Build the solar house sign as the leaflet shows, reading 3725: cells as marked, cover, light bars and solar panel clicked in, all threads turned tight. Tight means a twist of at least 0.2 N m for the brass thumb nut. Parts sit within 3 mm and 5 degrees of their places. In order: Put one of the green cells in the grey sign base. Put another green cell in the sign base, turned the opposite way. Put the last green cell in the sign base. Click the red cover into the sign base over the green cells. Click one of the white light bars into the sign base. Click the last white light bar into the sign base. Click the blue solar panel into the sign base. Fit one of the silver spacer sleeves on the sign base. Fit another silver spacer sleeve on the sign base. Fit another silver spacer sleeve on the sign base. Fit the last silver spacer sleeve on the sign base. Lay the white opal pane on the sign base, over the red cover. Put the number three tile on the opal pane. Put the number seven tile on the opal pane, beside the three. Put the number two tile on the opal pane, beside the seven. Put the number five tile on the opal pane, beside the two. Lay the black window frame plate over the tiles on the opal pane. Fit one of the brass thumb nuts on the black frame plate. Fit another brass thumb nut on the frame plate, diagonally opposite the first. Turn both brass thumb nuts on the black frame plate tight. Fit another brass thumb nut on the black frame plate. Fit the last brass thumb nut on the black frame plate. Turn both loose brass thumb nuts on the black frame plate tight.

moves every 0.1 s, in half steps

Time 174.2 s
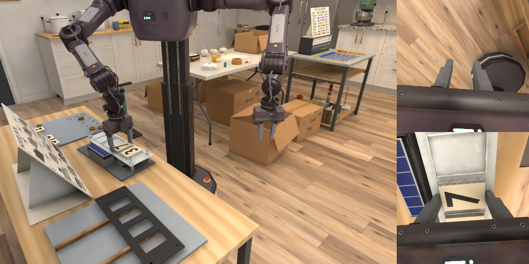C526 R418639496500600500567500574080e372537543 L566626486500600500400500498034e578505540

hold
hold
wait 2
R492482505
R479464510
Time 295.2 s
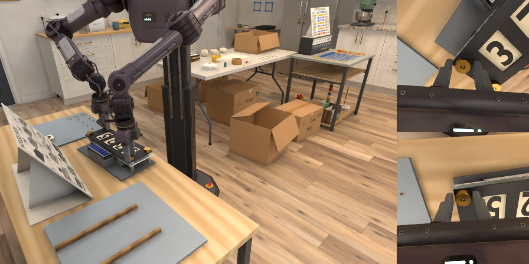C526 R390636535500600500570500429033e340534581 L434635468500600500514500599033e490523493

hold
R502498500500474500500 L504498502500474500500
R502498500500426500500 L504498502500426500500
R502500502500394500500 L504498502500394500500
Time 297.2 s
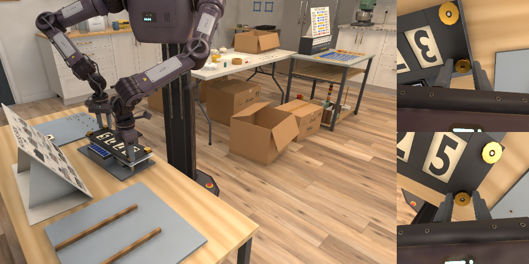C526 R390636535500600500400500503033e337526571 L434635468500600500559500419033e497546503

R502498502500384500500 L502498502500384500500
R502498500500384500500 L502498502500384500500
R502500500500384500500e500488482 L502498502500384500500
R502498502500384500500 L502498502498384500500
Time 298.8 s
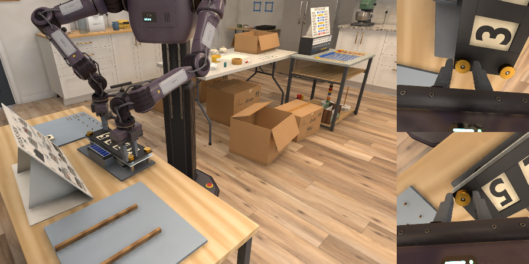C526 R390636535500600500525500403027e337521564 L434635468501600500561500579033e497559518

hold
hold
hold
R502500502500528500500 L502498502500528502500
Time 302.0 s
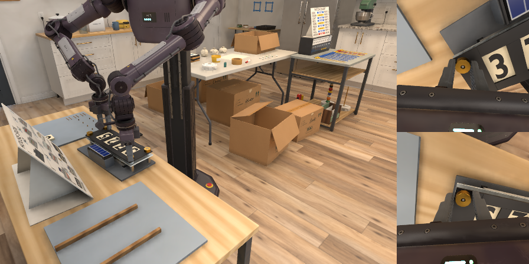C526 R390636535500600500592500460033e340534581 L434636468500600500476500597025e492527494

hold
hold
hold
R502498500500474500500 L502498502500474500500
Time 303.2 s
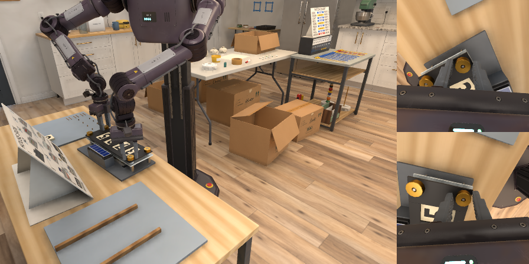C526 R390636534500600500531500595033e338530576 L434635467499600500406500466033e496537498

R504498502500386500500 L504498500500386500500
R502498502500384500500 L502498502500386500500
R500498502500384500500 L502498504500386500500
R502500502500386500500e498490482 L502498502500386500500
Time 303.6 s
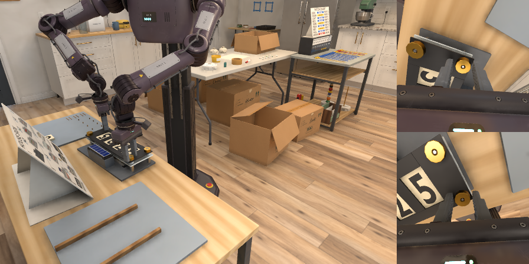C526 R390636535500600500447500585033e338528574 L434635468499600500465500406033e497542501

R502500500500386500500 L502500502500386500500
R502498500500386500500 L502500502500386500500
R502498502500386500500 L502498502500386500500
R502498502498386500500 L502498502500386500500e495512514
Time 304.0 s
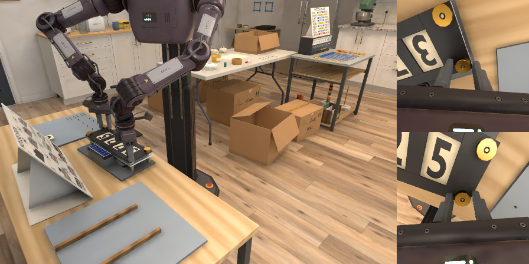C526 R390636534500600500401500514033e337526571 L434635468500600500549500413033e498547504

R502498502498386500500 L504498502500386500500
R502498502500386502500 L504498502500386500500
R504498500500386502500 L502498502500386502500
R502498500500386500500e500486480 L502498502500386502500
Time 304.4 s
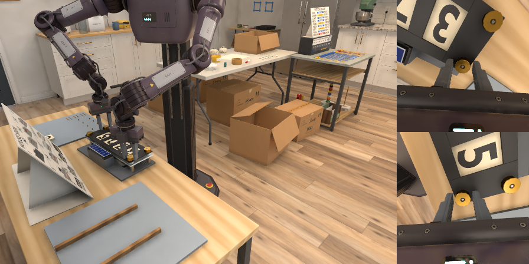C526 R390636535500600500425500433033e337525569 L434635467500600500598500482033e498552509

R502500502500384500500 L502498502500386500500
R502498502500384500500 L500498502500386500500
R502498502500386500500 L502498502500388500500
R502498500500412500500 L504498502500412500500
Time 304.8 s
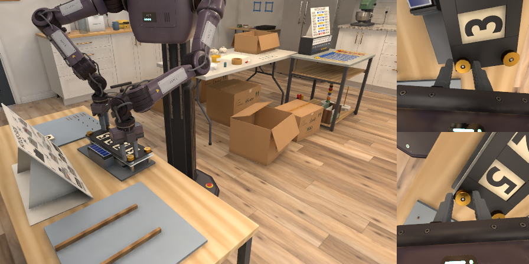C526 R390636534500600499501499400033e337522566 L434635468500600500579500562033e498558516

R502498500500458500500 L504498502500458500500
R502500502
hold
hold
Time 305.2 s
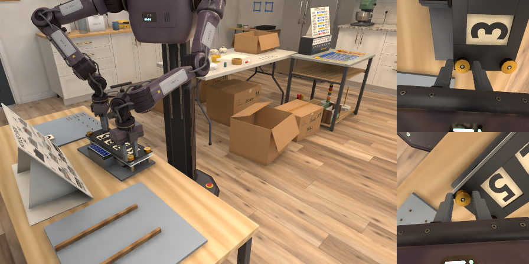C526 R390636535500600500512500401033e337521565 L434635468500600500572500570033e497559518

R502498502500500500467 L502498500498502500467
hold
hold
hold
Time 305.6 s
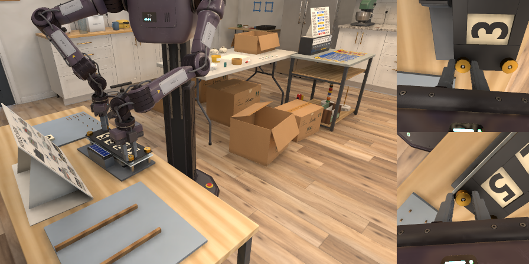C526 R390636535500600500512500401027e337521565 L434635468500600500572500569026e498559518

hold
hold
R502498502500528502500 L502498502500526500500e498486482
R502498502500576502500 L502500502500574500500
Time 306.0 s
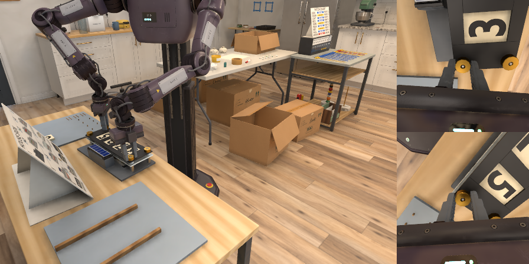C526 R390636535500600500495500400026e337522565 L434635467500600500582500557025e498558516

R502498502500606500500 L502500502500606500500
R502498502500616500500 L502500502500616500500
R502498502500616500500e501508506 L502500502500618500500
R502498502500618500500 L504500502500618500500
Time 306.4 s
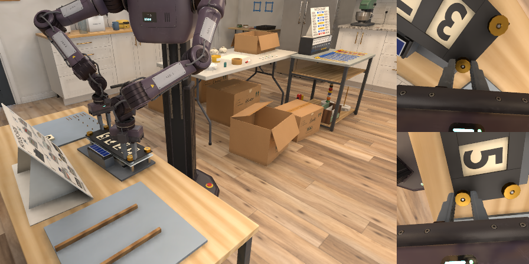C526 R390636535499600500420500440026e337524568 L434635467500600500596500473025e498552509

R502498502500618500500 L504500502500616500500
R502498502500618500500 L504500502500616500500
R502498502498618500500 L504500502500618500500
R502498502498618500500 L504500502500618500500
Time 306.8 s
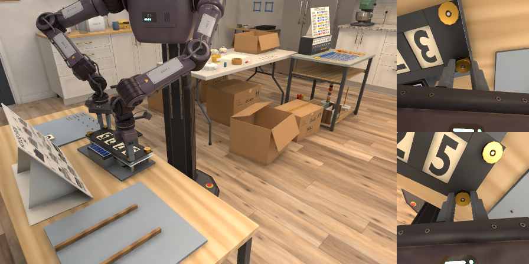C526 R390636535500600500403500525026e338526571 L434635468500600500539500408025e498547504

R502498502500618500500e501506506 L504500502500618500500
R502498502500618500500 L504500502500618500500
R502498502500616500500 L504500502500616500500
R502498502500616498500 L504500502500616500500
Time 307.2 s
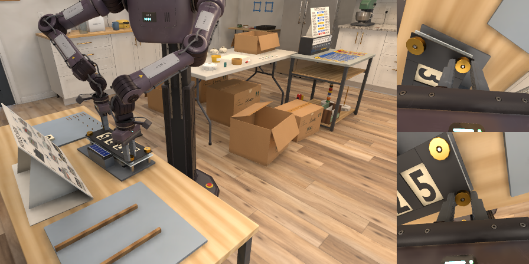C526 R390636535500600500459500591026e338528573 L434635468500600500453500412025e497542501

R502498502500618500500 L504500502500616500500
R502498502500618500500 L504500502500618500500
R502498502500618500500e501506506 L504500502498618500500
R502498502500618500500 L504500502498618500500
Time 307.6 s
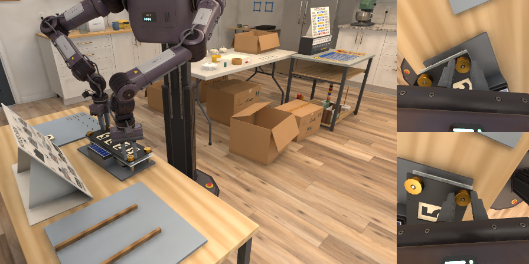C526 R390636535500600500546500589026e338530576 L434635468500600500402500482025e496537498

R502498502500618500500 L502500502500618500500
R502498502500618500500 L502500502500618500500
R502498502500616500500 L502500502500616502500
R502498502500616500500e501506506 L502500502500616502500e485470489
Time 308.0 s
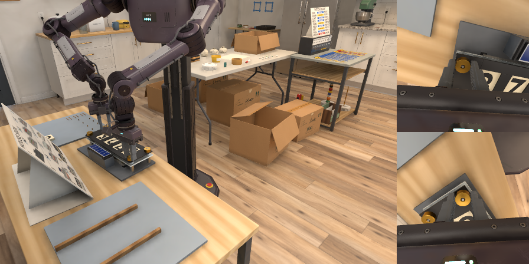C526 R390636535500600500598500520026e339532579 L434635468500600501424500565025e494532496

R502498502500618500500 L502500502498618502500
R502498502500618500500 L502500502498618500500
R502498502500592500510 L502500502500590500510
R502498502500544500507 L502500502500544500508
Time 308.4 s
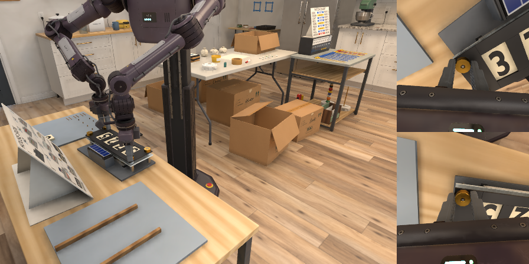C526 R390636535500600500586500449026e340534581 L434636468500600500488500599025e491526494

hold
hold
hold
hold
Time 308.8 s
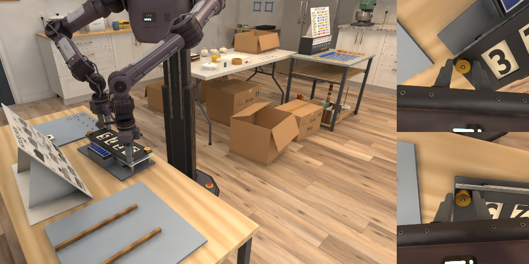C526 R390636535500600500585500448033e340534581 L434636468500600500490500599033e491526494

R502498500500474500500 L502496502500474500500
R502498500500428502500 L502496502500428500500
R502500500500396502500 L504498502500396500500
R502500502500386500500e495488486 L504500502500386500500
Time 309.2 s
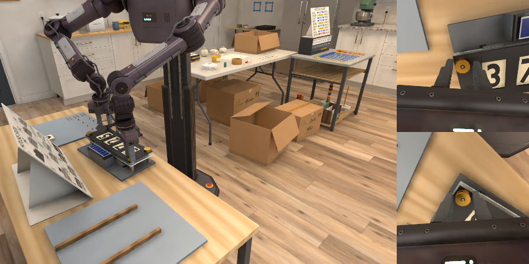C526 R390636534500600500600500503033e339534580 L434636468500600500437500578033e492529495

R502498502500386500500 L504500502500386500500
R502498500500386500500 L502498502500386500500
R502498502500386500500 L502498502498386500500
R502498502500384500500 L502498502500386500500
